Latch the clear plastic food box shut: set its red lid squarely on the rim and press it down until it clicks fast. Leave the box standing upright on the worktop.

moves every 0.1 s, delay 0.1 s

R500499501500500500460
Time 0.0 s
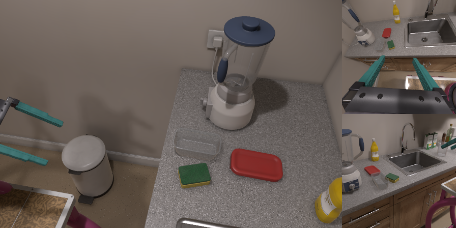C549 R438625340578563501484522404080e391528261

R509502502500500501460
R524507505499500502460
R539513508498500503500
R548516511498499504500
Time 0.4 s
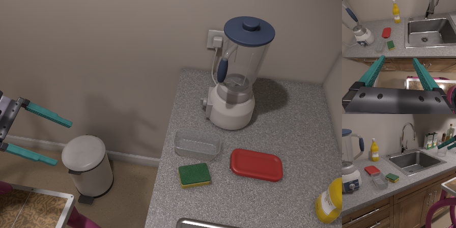C549 R444627341576564500483520404069e391528262

R553517511499499504479
R555517511499499504500
R554517511499499504500
R554518511499499503500
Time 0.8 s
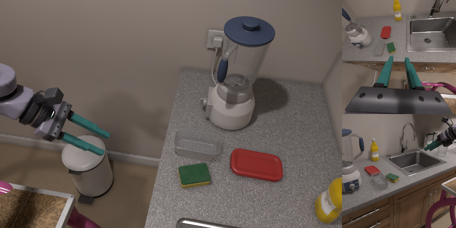C549 R463634345573569499483517403033e396527274

R554518512499499503500
R553519512499499503500
R553519511499499504500
R554519511499499504500
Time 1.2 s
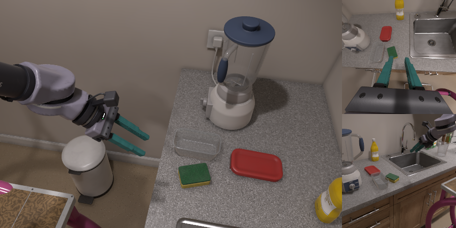C549 R488643350569573498482514403033e406529290

R554519511499499503500
R553520511499499503500e533516534
R552521510499499503500
R552521511499499504500
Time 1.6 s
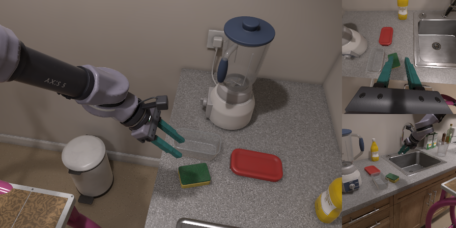C549 R511651355564576497482511402033e419535304

R552522510499500504500
R552523510499500503500
R552524510499499503500
R551525510499499503500
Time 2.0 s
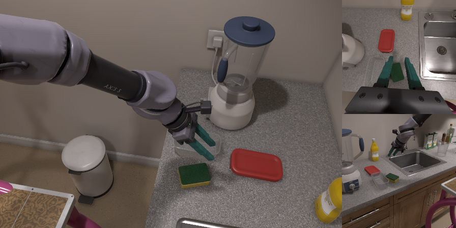C549 R533661359560580495482508402033e436544314

R550526509499499504500
R548528509499499504500
R547530507499499503500
R544532507499499503500
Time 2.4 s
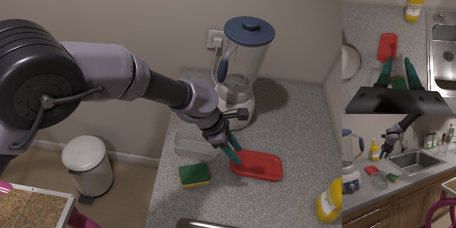C549 R551671362556583494483505402033e456558319

R539532506499500503500
R531531504499500503500
R521527503499499503500
R513524500499499504500
